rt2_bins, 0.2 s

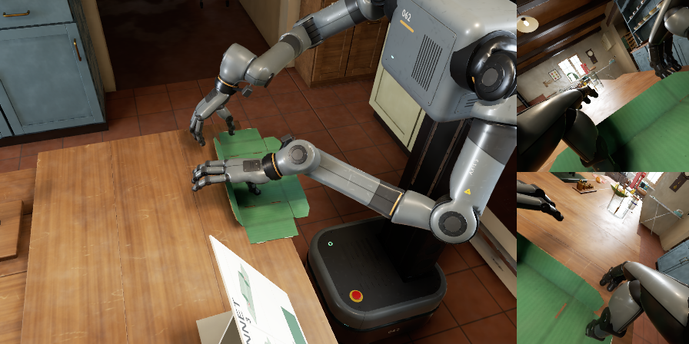R 572 -164 43, -16 9 -98, 99 0 -16, 69, tips 17 4 124, 28 90 125, 6 90 124, -16 90 121. L 590 31 33, 39 -20 -90, -90 14 -42, 96, tips 17 37 106, 32 -129 106, 6 -131 108, -20 -130 104. Base. Camera 733 749 799, -22 -68 -70, -96 27 3

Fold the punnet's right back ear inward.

0 128 128 127 128 128 128 71 128 128 128 128 128 128 128 128 128 128 128 128 128 128 128 128 128 128 0 128 128 128 128 128 128 128 128 128 128 128 128 128 128 128
